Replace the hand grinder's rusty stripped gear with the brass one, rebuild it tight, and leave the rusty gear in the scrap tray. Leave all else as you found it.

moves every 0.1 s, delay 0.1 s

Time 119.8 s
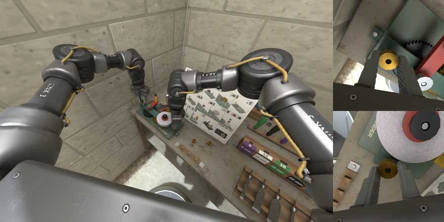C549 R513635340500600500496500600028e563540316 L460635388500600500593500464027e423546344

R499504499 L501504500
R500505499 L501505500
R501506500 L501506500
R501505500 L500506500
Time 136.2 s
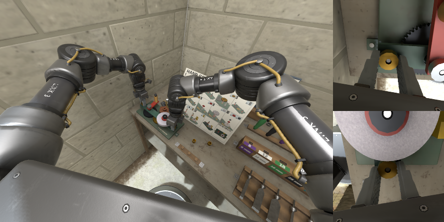C549 R512640339500600500559500581026e562542317 L460640388500600500552500415027e425546344

R498500499500557500500 L500500500500558500500
R498500499500557500500e500507500 L500500499500557500500e501497500
R498500500500546500500 L500500499500545500500
R499500500500525500500 L500500499500525500500
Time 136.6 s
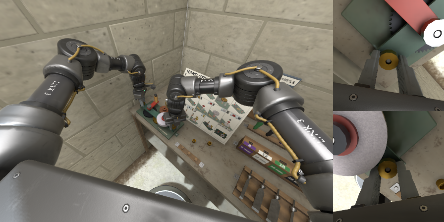C549 R512640339500600500599500516026e563547317 L460640388500600500477500403027e427543344

hold
hold
hold
R501500500500479500510e495490499 L500500499500478500510
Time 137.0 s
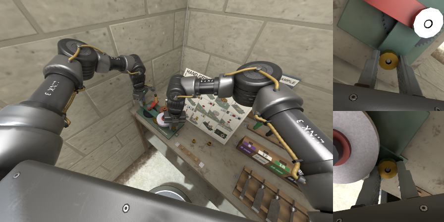C549 R512640339500600500600500503026e563548317 L460640388500600500464500407027e427543344

R502500500500457500507 L500500499500457500506
R502500501500445500500 L500500500500444500500
R502499501500443500500 L500500501500443500500
R502499501500443500500 L500499501500443500500
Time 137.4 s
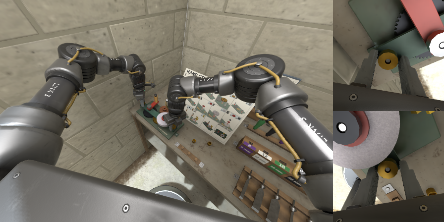C549 R512641339500600500584500555033e562543317 L460640388500600500519500402033e426546344

R502499501500443500500 L500499500500443500500
R501499501500444500500 L500499500500443500500e497505501
R500499501500447500500e496494499 L500500500500447500500
R500500501500463500500 L500499500500463500500e500497500
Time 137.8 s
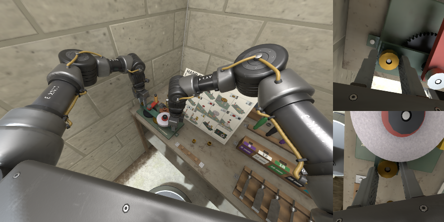C549 R513640340500600500522500598033e559537316 L460640388500600500582500443033e424550344

R500500501500485500467 L500500500500485500467
R501500499500515500500 L501499500500516500500
R500499498500540500500 L501499500500540500500
R499500498500553500500 L500499500501553500500
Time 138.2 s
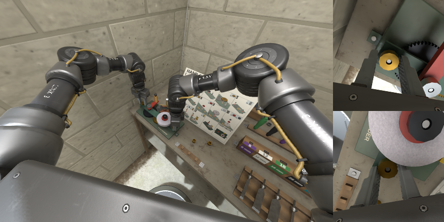C549 R513640340500600500514500599028e559537316 L460640388501600500586499449027e425548344

R499500498500557500500 L499500500501556500500
R499500498500556500500 L499500500501556500500
R498500498500556500500 L499500500500556501500
R498500499500556500500 L499500500500556501500e503492500
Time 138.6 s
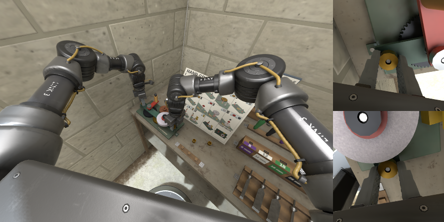C549 R512640339500600500579500562027e562543317 L460640388501600500528500404026e426544344

R498500499500553500500e499503500 L499500500500553500500e500498500
R499500499500537500500 L499500501500537500500
R499499499500515500510 L499500501500515500510
R501499500500484500505 L499500501500485500507
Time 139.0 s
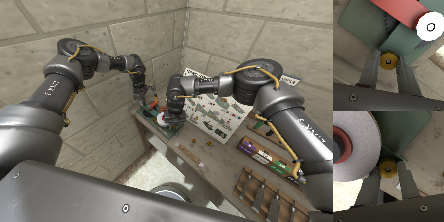C549 R512640339500600500600500506027e563546317 L460640388500600500468500405026e427542344

R501499500500460500500 L499500501500460500500
R502500501500447500500 L499500501500446500500
R501501500500443500500e493482498 L500500499500443500500
R502500501500444500500 L500499500500444501500
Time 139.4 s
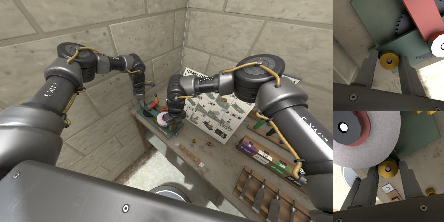C549 R512640339500600500583500555032e562543317 L460640389501600500520500402033e426545344

R502499501500444500500 L500500499500444501500
R501499501500444500500 L500500500500444500500e497506501
R501500502500447501500e497494499 L500500500500448500500
R500500501500464500500 L500499500500464500500
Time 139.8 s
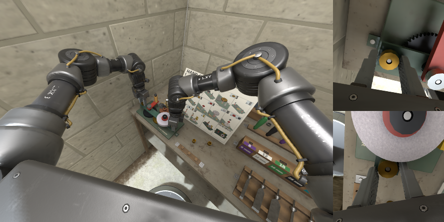C549 R512640340500600500522500598032e558537316 L460640388500600500582500443033e424549344

R500500500500485500467 L501500499500485500467
R500499499500516500500 L501500500500515500500
R500500498500540500500 L500500500500540500500
R500500497500553500500 L499500500500553500500
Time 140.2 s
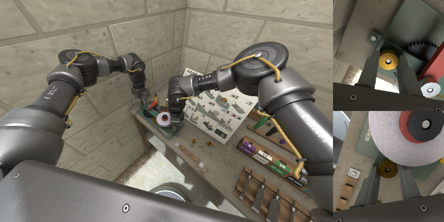C549 R512640340500600500514500599028e559536316 L460640388500600500587500450027e424550344

R499500497500557500500 L499500500501557500500
R499500498500557500500 L499500500501557500500e504484500
R498500498500558500500 L499500500500558500500
R498500498500557500500 L499500500500557501500e505491500
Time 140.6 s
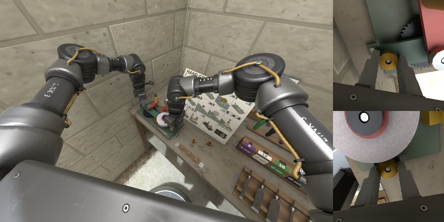C549 R512641339500600500578500562028e561544317 L460641388501600500528500404027e425547344

R498500498500553500500 L499500500500554501500
R499500499500537500500e502506500 L499500501500537500500
R499500499500515500510e499495500 L499500501500515500510
R500500499500484500505 L499500501500485500506
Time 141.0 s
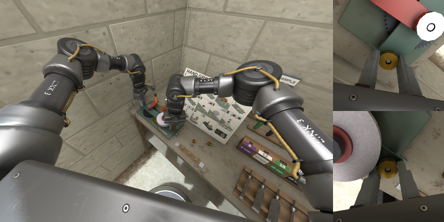C549 R511640339500600500600500506028e563547317 L460640388500600499469500405027e427542344

R501500499500459500500 L499500500500460500500
R502500501500446500500 L500500500500446500500
R502500501499443500500 L500500500500443500500
R502499502500443500500e494483498 L501500500500443500500
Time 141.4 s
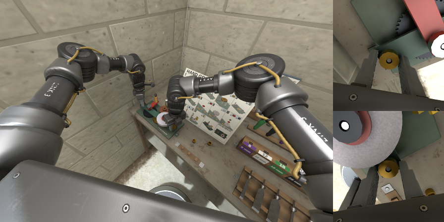C549 R512640339500600500583500556033e562543317 L460640388500600500521500402033e426545344

R502499502500442501500 L500500499500443500500
R501499502500442501500e495489498 L500500500500442501500e499507501
R501500501500446500500 L500500500500446501500
R500500501500464500500 L501499500500464500500
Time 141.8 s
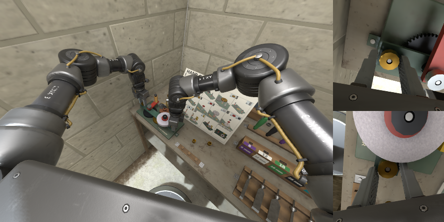C549 R513640340500600500519500598033e559537316 L460640389500600500584500445033e424549344

L500499500500484500500
R500500500
hold
hold
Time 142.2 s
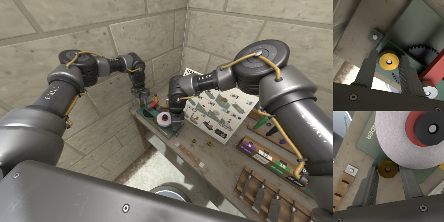C549 R513640340500600500496500600033e558535316 L460640389500600500594500466033e424550344

hold
R499500499500521500467 L500500499500522500467
R499500498500543500500 L500500499500543500500
R500500498500555500500 L500500500500555500500
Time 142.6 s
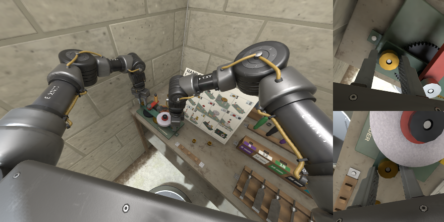C549 R512640340500600500514500599033e559536316 L460640388500600500586500449030e425550344

R500500498500556500500 L500500501500555500500
R500500497500556500500 L500500501501556500500e503485500
R498500498500556500500 L500500501501556500500
R498500498499556500500 L500500501500557500500
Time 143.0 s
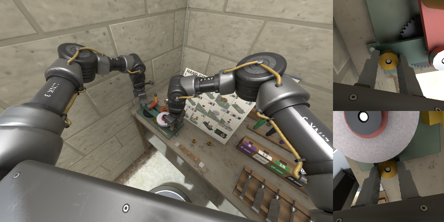C549 R512640339500600501578500562026e562543317 L460640388500600500528500404028e426546344

R498500499499553500500 L500500500500553500500e503495500
R498500499499537500500 L500500500500537500500
R499500499499515500510 L500499500500515500510
R500500500500484500507e499492500 L500499500500485500505
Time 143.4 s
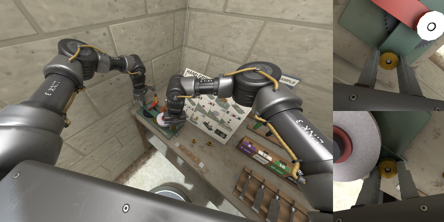C549 R512641339500600500600500506026e563548317 L460641388500600500468500405028e427543344

R501500500500460500500 L500499500500460500500
R502500500500447500500 L500500500500447500500
R502499501500444500500 L500501500500444500500
R502500502499444500500 L500500500500445500500
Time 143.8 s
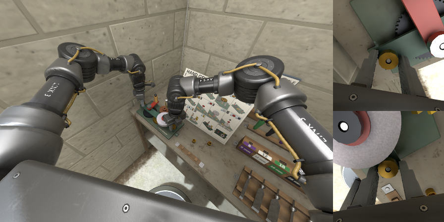C549 R512640339500600500583500556033e562544317 L460640388500600500520500402033e426545344

R502500502500444500500 L500500499500444500500
R501499502500444500500 L500500499500444500500e497508499
R500499501500447501500e495490498 L500500499500448500500
R500499501500463500500 L500499500500464500500e499502500
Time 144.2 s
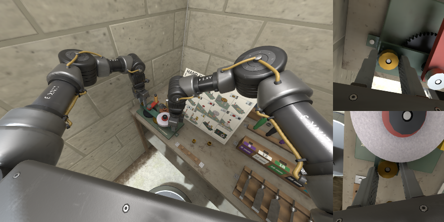C549 R512640340500600500522500598033e560539316 L460641388500600500582500443033e424550344

R501500500500485500467e500501500 L501500500500485500467
R500499500500516500500 L501500500500516500500
R500501498500540500500 L501500499500540500500
R500501498500553500500 L500500500500553500500
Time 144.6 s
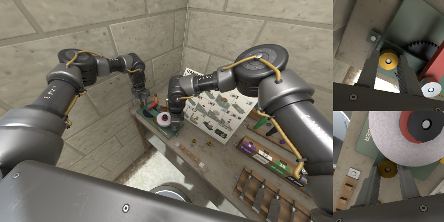C549 R513640340500600500514500599027e559538316 L460640388500600500586500448028e424549344

R499501498500556500500 L500500500500556500500
R499501498500557500500 L500500500501556500500
R498501498500557501500 L500500500501557500500
R498501499500557500500e503514501 L500500500500556500500
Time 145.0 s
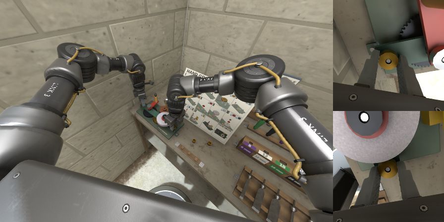C549 R512640339500600500578500562027e562544317 L460640388501600500527500404028e425545344

R498501499500553500500e499506500 L500500500500553500500e503492500
R499500499500537500500 L500500500500536500500
R499500500500515500510 L500500500500515500510
R500500500500485500506 L500500500501485500505
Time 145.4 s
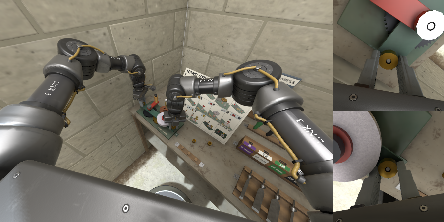C549 R512640339500600500600500506027e563547317 L460640388500600499467500405028e427542344

R501500500500460500500e496487499 L500500500500461500500
R502500500500447500500 L500500500500447500500
R502500501500444500500 L500500499500444500500
R502500501499444500500 L500500500500443501500
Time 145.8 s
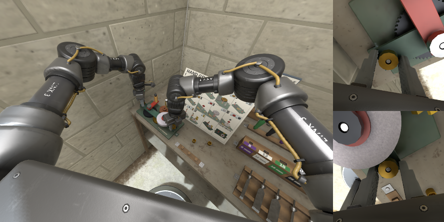C549 R512640339500600500583500555033e562543317 L460640388500600500518500402033e426545344

R502500501499444500500 L500500500500443500500
R501499502500444501500 L500500500500444500500e498508499
R501500502500447501500e498493499 L499500500500447500500e499503500
R501499501500463500500 L500499500500463500500
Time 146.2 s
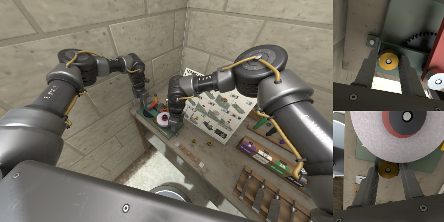C549 R512640340500600500522500598033e559538316 L460641388500600500582500442033e424549344

R501500500500485500467 L501500499500485500467
R500500499500516500500 L501500499500516500500
R499500498500541500500 L501500500500541500500
R499500498500555500500 L500499500500555500500
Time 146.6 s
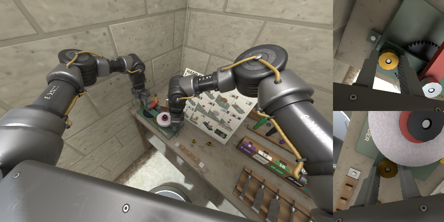C549 R513640340500600500514500599028e559538316 L460641388500600500586500449028e424550344

R499500498500558500500 L501499500500558500500
R498500498500558500500 L501499500501558500500
R498500498500557500500 L501499500501557500500
R498500499500557500500 L501499500500557500500
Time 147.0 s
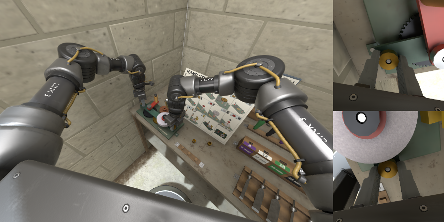C549 R512640339500600500580500560027e562544317 L460641388500600500524500403027e426545344

R498500499500554500500e500506500 L500499499500554500500e505494500
R498500499500536500500 L500499499500536500500
hold
R500500500500503500500
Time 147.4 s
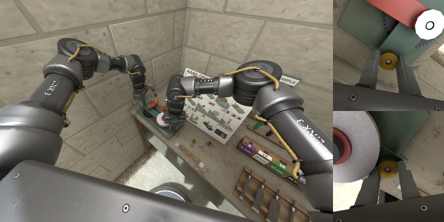C549 R512640339500600500600500504027e563547317 L460641388500600500465500406026e427542344

L500499500500500500500
hold
hold
L500499500500478500510
R500500500500496500510 L500499500500456500507
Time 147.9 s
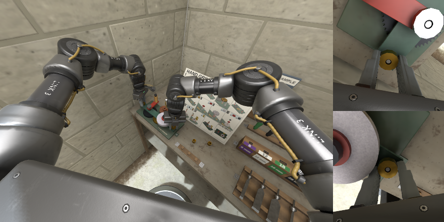C549 R512640339500600500600500503027e563547317 L460641388500600500466500406026e427542344

R501500500500478500505 L500499500500443500500
R501500500500458500500e495487499 L500500499500442500500
R502500500500446500500 L500500499500442500500
R502500501500442500500 L499500500500442500500
